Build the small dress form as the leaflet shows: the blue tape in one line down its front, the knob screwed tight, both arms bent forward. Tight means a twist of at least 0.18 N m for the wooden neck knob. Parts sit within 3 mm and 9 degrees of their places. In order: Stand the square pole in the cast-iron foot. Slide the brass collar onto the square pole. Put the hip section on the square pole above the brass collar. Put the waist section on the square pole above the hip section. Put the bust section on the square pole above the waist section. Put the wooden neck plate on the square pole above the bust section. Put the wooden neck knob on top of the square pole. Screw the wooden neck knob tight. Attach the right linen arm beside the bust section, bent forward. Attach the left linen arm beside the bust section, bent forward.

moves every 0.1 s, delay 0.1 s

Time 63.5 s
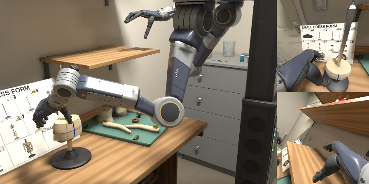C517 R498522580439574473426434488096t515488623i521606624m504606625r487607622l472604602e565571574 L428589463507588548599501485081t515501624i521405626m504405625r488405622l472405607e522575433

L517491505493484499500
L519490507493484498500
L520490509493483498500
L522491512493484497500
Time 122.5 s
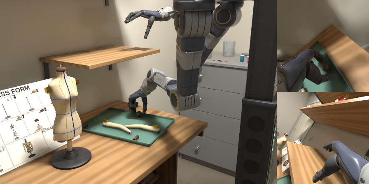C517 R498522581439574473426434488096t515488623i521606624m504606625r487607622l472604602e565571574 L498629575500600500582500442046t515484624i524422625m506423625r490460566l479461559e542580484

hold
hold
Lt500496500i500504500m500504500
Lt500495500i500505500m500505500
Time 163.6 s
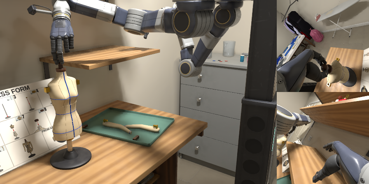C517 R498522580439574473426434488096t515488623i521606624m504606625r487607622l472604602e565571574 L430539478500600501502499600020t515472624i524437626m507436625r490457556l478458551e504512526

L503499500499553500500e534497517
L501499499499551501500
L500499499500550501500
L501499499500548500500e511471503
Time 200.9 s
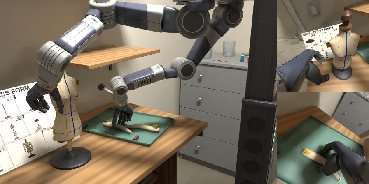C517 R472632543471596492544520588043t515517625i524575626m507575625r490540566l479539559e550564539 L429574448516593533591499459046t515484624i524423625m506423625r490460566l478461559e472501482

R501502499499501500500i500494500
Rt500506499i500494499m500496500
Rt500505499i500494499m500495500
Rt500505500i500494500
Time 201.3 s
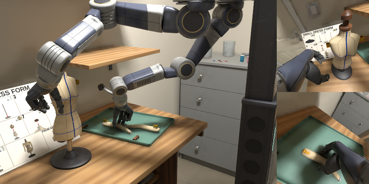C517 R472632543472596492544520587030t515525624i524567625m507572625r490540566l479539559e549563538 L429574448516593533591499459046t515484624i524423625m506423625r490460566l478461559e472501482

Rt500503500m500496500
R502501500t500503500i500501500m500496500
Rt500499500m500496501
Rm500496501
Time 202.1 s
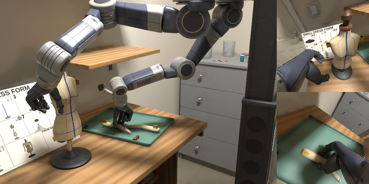C517 R472632543472596492544521587023t515526625i524566625m507562626r490540566l479539559e549563538 L429574448516593533591499459046t515484624i524423625m506423625r490460566l478461559e472501482

Rt501513497i499495499m499497498r500500497l501501498
Rt501516495i499494498m499494497
Rt501514496r500500497l501500497
Rt501514496i499494498m500492497r500500497l500500498
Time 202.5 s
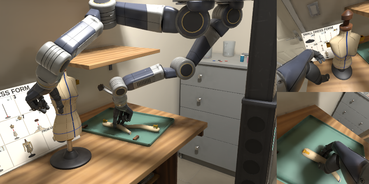C517 R472632542472595492544521587019t515529624i523564625m506563625r490540563l479540557e549563538 L429574448516593533591499459046t515484624i524423625m506423625r490460566l478461559e472501482

Rl500500498
Rm500493498r500500497l500500498
hold
Rr500501497l501501498
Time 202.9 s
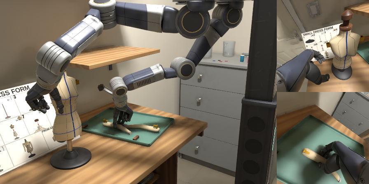C517 R472632542472595492544521587019t515529624i523564625m506562625r490540560l479540555e549563538 L429574448516593533591499459046t515484624i524423625m506423625r490460566l478461559e472501482

hold
Rt500514496r500501497l500501498
hold
Le500510503
Ri500495499r500501499l500501499 Le501527509
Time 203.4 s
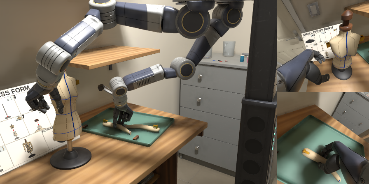C517 R472632542472595492544521587019t515529624i523564624m506562625r490541557l478541552e549563538 L429574448516593533591499459046t515484624i524423625m506423625r490460566l478461559e472502482

Le503540510
Le504544506
Rr499501499 L502500500500500500500e506542504
Le507541500
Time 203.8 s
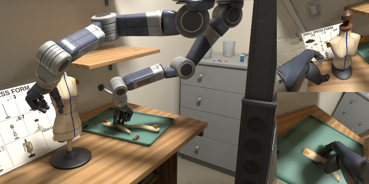C517 R472632542472595492544521587019t515529624i524564625m506562625r490542556l478542551e549563538 L429574448516593533591499459046t515484624i524423625m506423625r490460566l478461559e473520486

Le509541497
Le510540493
Le511538490
Le511536487
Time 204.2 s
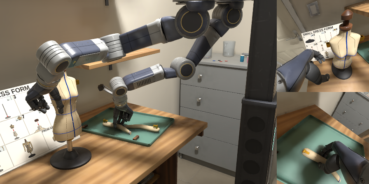C517 R472632542472595492544521587019t515529624i524564625m506562625r490542556l478542551e549563538 L429574448516593533591499459046t515484624i524423625m506423625r490460566l478461559e478537483

Le512534484
L501499500e513531482
Le513528480
Le513526479
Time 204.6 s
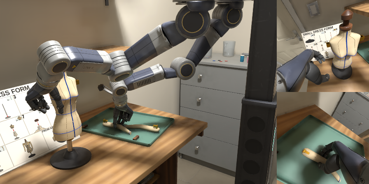C517 R472632542472595492544521587019t515529624i524564625m506562625r490542556l478542551e549563538 L429574448516593532591499459046t515484624i524423625m506423625r490460566l478461559e484551476

Le514524478
Le514521476
Le514519476
Le513517475
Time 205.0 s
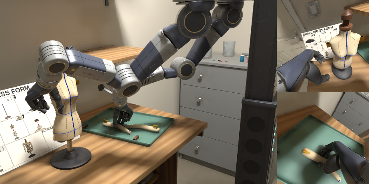C517 R472632542472595492544521587019t515529624i524564625m506562625r490542556l478542551e549563539 L429574448516593533591499459046t515484624i524423625m506423625r490460566l478461559e490561466

Le513514474
Le513512474
Le513509473
Le512507476
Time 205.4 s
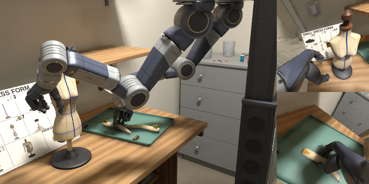C517 R472632542472595492544521587019t515529624i524564625m506562625r490542556l478542551e549563539 L429574448516593533591499459046t515484624i524423625m506423625r490460566l478461559e497567455

hold
L502499501
hold
hold
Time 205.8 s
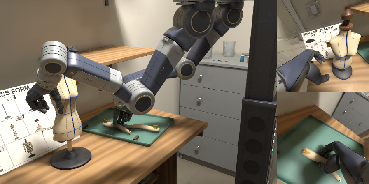C517 R472632542472596492544521587019t515529624i524564625m506562625r490542556l478542551e549563539 L429574448516593533591499459046t515484624i524423625m506423625r490460566l478461559e498567452

hold
R502489500
R503479500500499500500
R505476497500495503500t500509498i499496499m500495498r500501500
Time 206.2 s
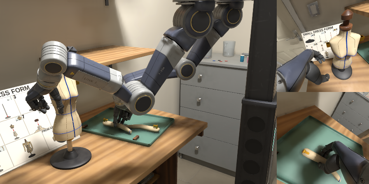C517 R472630542472596491544521587019t515529624i524564625m506563625r490542556l478542551e550564539 L429574448516593533591499459046t515484624i524423625m506423625r490460566l478461559e498568452

R510480493500490505500t500511498m500494498
R515486491499487506500t500510498
R517490492499485507500t500512497 L503500500
R517491494499484508500t500513496i499495499m499493497 L512505499502499501500
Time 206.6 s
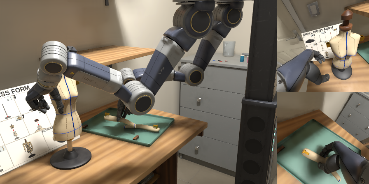C517 R477622539466593484525525593019t515529625i523564625m507563625r490543556l478542551e564574542 L429575448516593533591499459046t515484624i524423625m506423625r490460566l478461559e499568452

R516491496499484508500t500512497 L524511499504499501500
R517491498498484507500t500509497i500496499m499495498 L537516502506499501500
R517490499498484507500 L546518507508500502500
R517489500498484507500m500495498 L548516515509501501500
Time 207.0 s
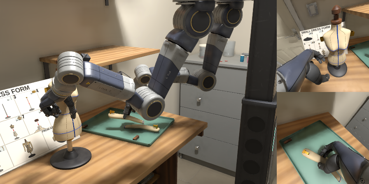C517 R484617537461588473498529596019t515529624i524564625m506563625r490543556l478542551e579581547 L443581450513590541592505460046t515484624i524423625m506423625r490460566l478461559e511576456

R516488501498484507500i499497499 L546512523510502499500
R516486502497485507500 L542508531510504498500
R516485503497485507500 L539504536509505497500
R516485502498484507500 L535501540509506496500
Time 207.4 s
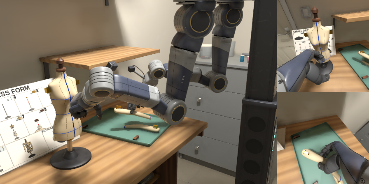C517 R491611538461583460473532591020t515528624i523564625m506562625r490543556l478542551e593583551 L461585464517583553590509457046t515484624i524423625m506423625r490460566l478461559e530582462

R517484502498484507500 L532498543509507496500
R517482502498484507500 L529495544508508495500
R516481502498484508500 L527493545508508495500
R516481502498484508500 L527492545508508495500
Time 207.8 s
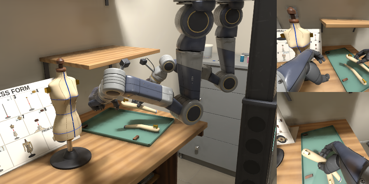C517 R498603538463577448448530580020t515529624i523564625m506563625r490543556l478542551e605583552 L474583484528575560585509448046t515484624i524423625m506423625r490460566l478461559e543584464

R517480502498484507500 L526491545508508494500
R518480501499485507500 L526490545508509494500
R518481500499485507500 L527490544509509494500
R518483499498485507500 L529490541509509494500
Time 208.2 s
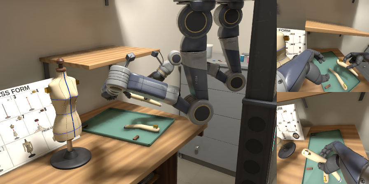C517 R505595539469572438428525565020t515529624i523564625m506563625r490543556l478542551e614582551 L485578505543564564578509438046t515484624i524423625m506423625r490460566l478461559e551583462

R517485500499485507500 L530490537508508495500
R514489500499488506500 L525492529506506496500
R511492499499492504500 L519495519504505497500
R506496499500496502500 L510498509
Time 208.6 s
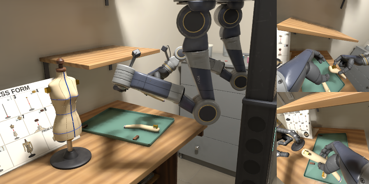C517 R512589539475568431416519550020t515529624i523564625m506563625r490543556l478542551e619581550 L496575518553555564572511431046t515484624i524423625m506423625r490460566l478461559e556583460

hold
L500500500501500500500
hold
L501499499
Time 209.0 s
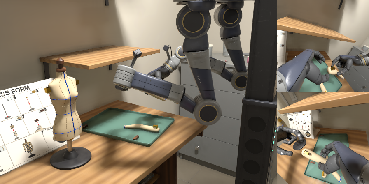C517 R512589539475568431415519549020t515529624i523564625m506563625r490543556l478542551e619581550 L496575519554554565572511431046t515484624i524423625m506423625r490460566l478461559e557583460

hold
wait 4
R500500499 L501500499
L500500499
hold
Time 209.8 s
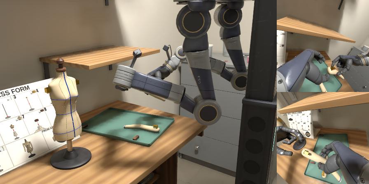C517 R512589539475568431415519549020t515529624i523564625m506563625r490543556l478542551e619581550 L496575519554554565572511431046t515484624i524423625m506423625r490460566l478461559e557583460

hold
hold
L506506503502500499500
L511512506505500499500
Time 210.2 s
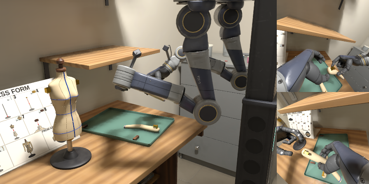C517 R512589539475568431415519549020t515529624i523564625m506563625r490543556l478542551e619581550 L497576519554553565572512431046t515484624i524423625m506423625r490460566l478461559e558582460

L513513508504500499500
L512511510502500499500
L511510511501500500500
L510508509
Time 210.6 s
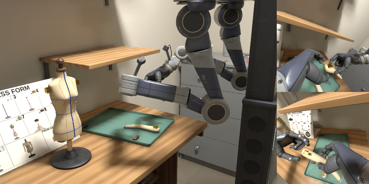C517 R512589538475568431415519549020t515529624i523564625m506563625r490543556l478542551e619581550 L501581523555549567572514432046t515484624i524423625m506423625r490460566l478461559e563581458

L506504505
hold
hold
Lt500495500i500504500m500504500
Lt500494500i500505500m500505500
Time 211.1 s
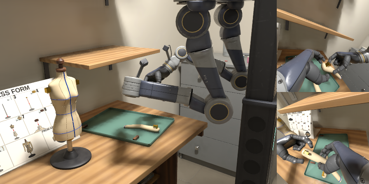C517 R512589539475568431415519549020t515529624i523564625m506563625r490543556l478542551e619581550 L503582526555550567572514432045t515483624i524424625m506423625r490460566l478461559e566580457

Lt500494500i500505500m500505500
Lt500495500i500505500m500505500
Lt500496500i500505500m500505500
Lt500496500i500505500m500505500
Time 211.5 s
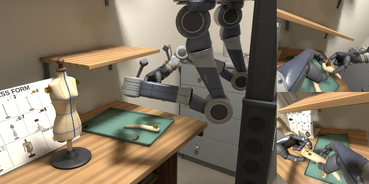C517 R512589539475568431415519549020t515529624i523564625m506563625r490543556l478542551e619581550 L503582526555550568572514432031t515476624i524431625m506430625r490460566l478461559e566580457

Lt500496500i500505500m500505500
Lt500496500i500505500m500505500
Lt500499500i500503500m500505500
Lt500501500i500500499m500505500
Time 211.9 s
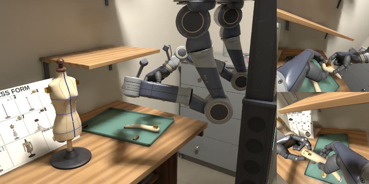C517 R512589539475568431415519549020t515529624i523564625m506563625r490543556l478542551e619581550 L503582526554550568572514432024t515474625i524434626m506436626r490460566l478461559e566580457

Lm500505500
Rt502510498 Lt500498500i500502500m500501500
Lt500491499i499505500m500502499r500500499
Lt500488497i499506499m500502498r500500497l501499497
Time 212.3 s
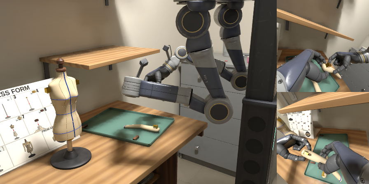C517 R512589539475568431415519549020t515528624i523564625m506563625r490543556l478542551e619581550 L503582526554550568572514432023t515475625i524435626m506438626r490460566l478461559e566580457

Lt500491498i499504499
Lt501491498i499505499m500504498r500500497
Lt501490498i499506499m500505498r500500497l501499498
Li499507498l500500498
Lr500500497l500500498
Lr500500497l500500498
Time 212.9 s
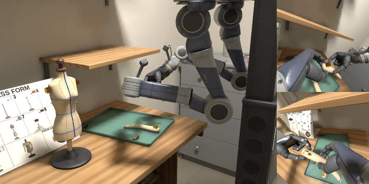C517 R512589539475568431415519549020t515529624i523564625m506563625r490543556l478542551e619581550 L503582526555550568572514432021t515473625i524436626m506438625r490460561l479460555e566580457

hold
Lr500499497l500499498
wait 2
Rt500505499i500498500m500497499 Lr499499499l500499499
Rt501500500i500499500m500499500
Rt500499500i500502500m500502500
Rt500497500i500503500m500503500 Lr500499499
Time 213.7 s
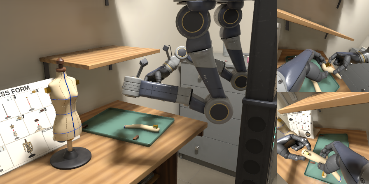C517 R512589539475568431415519549022t515527625i523564625m506563625r490543556l478542551e619581550 L503582526555550568572514432021t515473625i524436625m506438625r490458557l478458551e566580457

Rt500497500i500505500m500504500
Rt500493500i500508500m500509500r500499502l500499501
Rt500492500i500508500m500510500r500500504l500500503
Ri500506500r500499504l500499504
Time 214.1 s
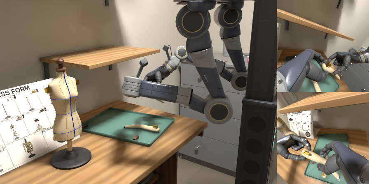C517 R512589539475568431415519549036t515521625i523572625m506572625r490542558l478541552e619581550 L503582526555550567572514432021t515473625i524436625m506438625r490457556l478458551e566580457

Rr500497504
Ri500502500r500498504l501497504
Rr500499505l501498503
Rl501499503
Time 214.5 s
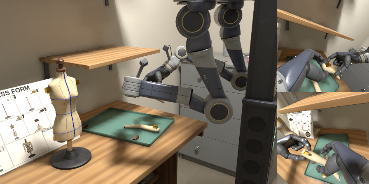C517 R512589539475568431415519549043t515518624i523576625m506576625r490540563l478539557e619581550 L503582526555550568572514432021t515473625i524436625m506438625r490457556l478458551e566580457

Rr500500502
Rr500500501l500500502
Rr500500501
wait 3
R504492507
R506484514 Lt502489497
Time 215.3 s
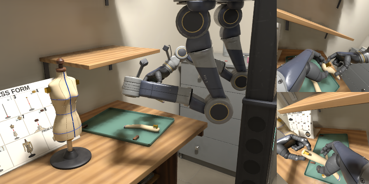C517 R512589539475568431415519549043t515517624i523576625m506576625r490540566l478539560e618581549 L503582526555550568572514432021t515473625i524436625m506438625r490457556l478458551e566580457

R505476514501500501500
R500470509503500502500 L500499499
R489467495506500503500 L494494492498500501500
R479467480508500504500 L487489483496500502500
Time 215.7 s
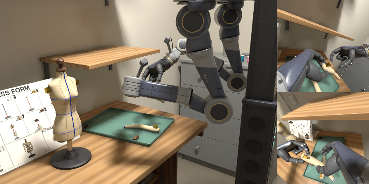C517 R512578544473570434415515550043t515517624i523576625m506576625r490540566l478539560e609583550 L502582525555550567572514432021t516473624i524436625m506438625r490457556l478458551e564581457

R474467473509501505500 L478485474494500504500
R473468472510501505500 L472482467492500505500
R473468471511500505500 L469482464490500506500t501488497i499507498
R474468472510500505500 L468484464490500506500t502486496i499508497m500505498
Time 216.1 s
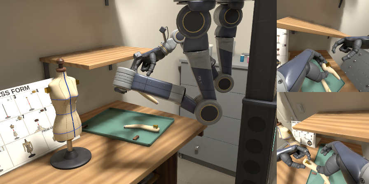C517 R500564533467576444415502552043t515517624i523576625m506576625r490540566l478539560e590583550 L492576512551560562571511431021t516473624i524436625m506438625r490457556l478458551e550583462

R474469472510501506500 L468485464490500506500m500506498
R474470472510501506500 L469485464490499507500e452496501
R477473475509500505500 L473487468491499507500e461495488
R480477478508500504500 L477489472493499506500t501488497i499507498m500505498e469494477
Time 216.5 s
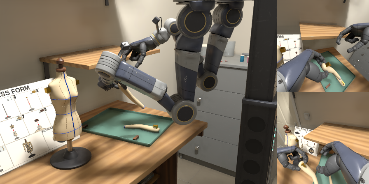C517 R488551521460581456416486552043t515517624i523576625m506576625r490540566l478539560e571578545 L478570496543573552572507431021t516473624i524436625m506438625r490457556l478458551e530582461

R481479479508501504500 L478489472493499506500t500490498i499506499m500504499e473492471
R478477478508501505500 L475486469491498507500e471488467
R476477479508500505500 L472484466490498507500e470485466
R480482483507500504500 L470483465490497508500e471482466
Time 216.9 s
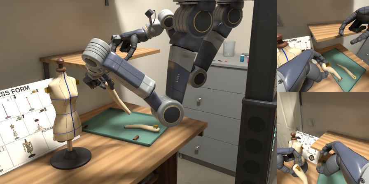C517 R478541511454583467417474550043t515517624i523576625m506576625r490540566l478539560e558570539 L467565482535583543573505431021t516473624i524436625m506438626r490457556l478458551e518577447

R487488489505500503500 L469481466490497509500e475478463
R496494496 L468480469490497509500e478474459
L467481471490497508500e481470458
R503499501 L464482473490497508500t501487497i499508498m499505498e483466459
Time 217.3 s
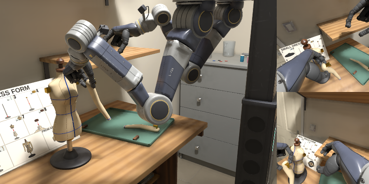C517 R473537507452583472418469548043t515517624i523576625m506576625r490540566l478539560e554568538 L452558466523592530575502434021t515473624i524436625m506438626r490457556l478458551e508566429

L461485476490497508500t502486496m499506497e484465465
L457489482490497508500e481469480
L455493492490498508500t502486496i498508497e478474494
L457499506490498508500m500505498
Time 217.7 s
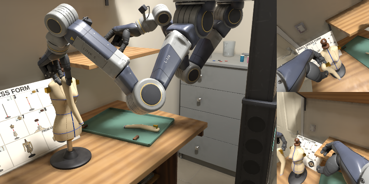C517 R473537507451583472418469549043t515517624i523576625m506576625r490540566l478539560e555568538 L433552455513598516577500437020t516473624i525436626m506439625r490457556l478458551e500552419

L463504517491499507500
L475505521494499505500
L487504519496499504500
L496502511t501487497i499508498
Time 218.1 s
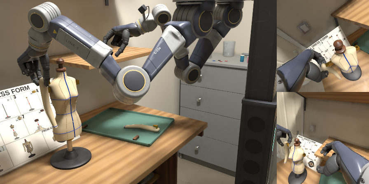C517 R473537507452583472418469549043t515517624i523576625m506576625r490540566l478539560e555568538 L418554460505600504579498438021t516473624i524436625m506439625r490457556l478458551e493548423

R502499499 Lt500490498i499506498m500503499
hold
hold
Li499506499
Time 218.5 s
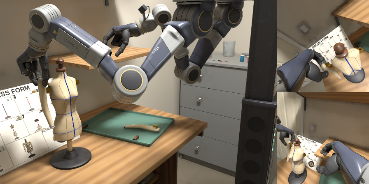C517 R473537507452583472418469549043t515517624i523576625m506576625r490540566l478539560e555568538 L417555461504600503579499438021t515473624i524436625m506438625r490457556l478458551e493548423

hold
hold
hold
hold
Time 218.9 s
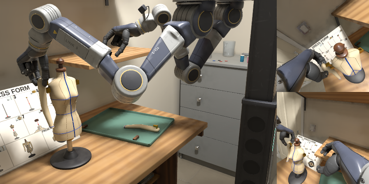C517 R473537507452583472418469549043t515517624i523576625m506576625r490540566l478539560e555568538 L417555462504600503579499438021t515473624i524436626m506438625r490457556l478458551e493548423

hold
hold
R503499501 L503498501
hold
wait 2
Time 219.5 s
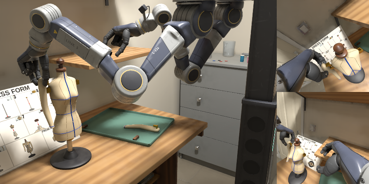C517 R473537507452583472418469549043t515517624i523576625m506576625r490540566l478539560e555568538 L417554462504600503579499438021t515473624i524436626m506438625r490457556l478458551e493549423

L501499500
hold
hold
L501500500499501501500
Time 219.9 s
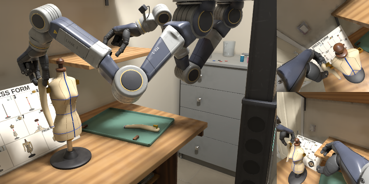C517 R473537507452583472418469549043t515517624i523576625m506576625r490540566l478539560e555568538 L417555462504600503579499438021t515473624i524436626m506438625r490457556l478458551e493549423

L501501500498502502500
L501502500498502502500
L501502500499502502500
L501503500
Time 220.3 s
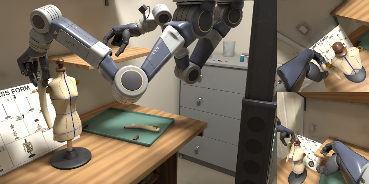C517 R473537507452583472418469549043t515517624i523576625m506576625r490540566l478539560e555568538 L417556461502600501577499436021t515473624i524436626m506438625r490457556l478458551e494549423

L502505500
L502506500
L501504500
hold
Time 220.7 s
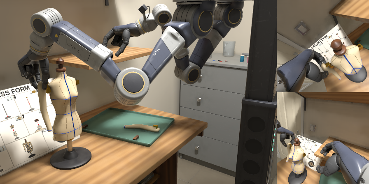C517 R473537507452583472418469549043t515517624i523576625m506576625r490540566l478539560e555568538 L417558461501600501577500436021t515473624i524436626m506438625r490457556l478458551e495551424

L502500501
L502499501
hold
hold
